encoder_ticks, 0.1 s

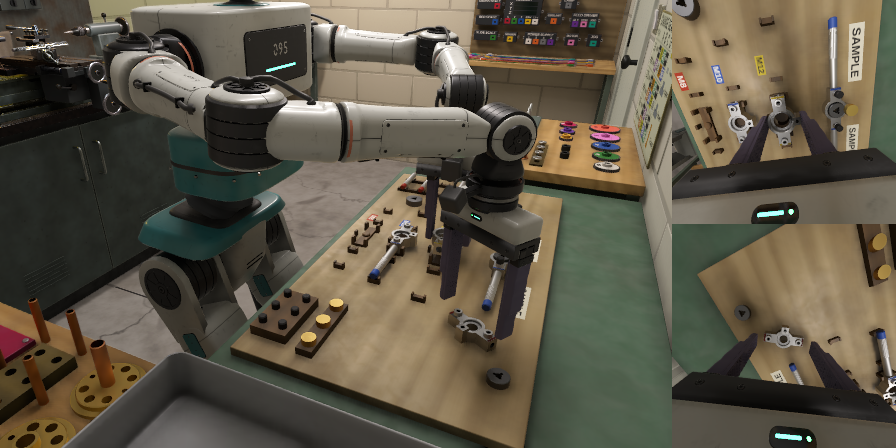R joints 87 27 -91 66 -92 86 -19, 578 -188 62, 0 0 -100, -85 53 0, 97. L joints 88 13 -95 82 -91 85 -20, 483 24 60, 0 0 -100, 100 2 0, 58. Torso joints 354. Base. Camera 656 -789 483, -40 80 -45, 89 45 0
3033,2354,1011,2803,1006,3031,1836,97,3051,2201,971,2981,1011,3014,1816,58,354,0,0,2048

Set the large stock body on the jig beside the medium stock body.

3022,2352,1008,2799,1000,3020,1835,97,3044,2201,967,2979,1006,3008,1815,48,354,0,0,2048
